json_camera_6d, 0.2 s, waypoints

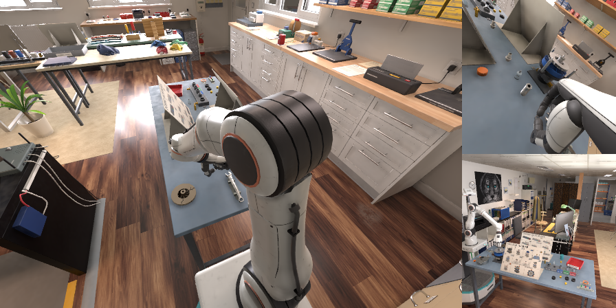R -74 78 835, 0 70 71, 67 -53 53, 0, tips 24 51 155, 26 78 157, 9 64 91, -14 60 81, -31 59 74. Base. Head -22 45. Camera 689, 0 -71 -71
{"arm": {"position": [-0.074, 0.078, 0.835], "rotation": [-0.747, -0.473, 0.468, 0.665, -0.530, 0.526], "gripper": 0.000, "thumb": [0.024, 0.051, 0.155], "index": [0.026, 0.078, 0.157], "middle": [0.009, 0.064, 0.091], "ring": [-0.014, 0.060, 0.081], "little": [-0.031, 0.059, 0.074]}, "base": [0.000, 0.000, 0.000], "head": [-0.384, 0.782]}

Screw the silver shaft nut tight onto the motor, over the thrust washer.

{"arm": {"position": [-0.047, 0.029, 0.830], "rotation": [-0.754, -0.464, 0.464, 0.656, -0.538, 0.529], "gripper": 0.000, "thumb": [0.025, 0.059, 0.151], "index": [0.027, 0.072, 0.153], "middle": [0.009, 0.064, 0.090], "ring": [-0.015, 0.061, 0.080], "little": [-0.031, 0.059, 0.073]}, "base": [0.000, 0.000, 0.000], "head": [-0.384, 0.782]}
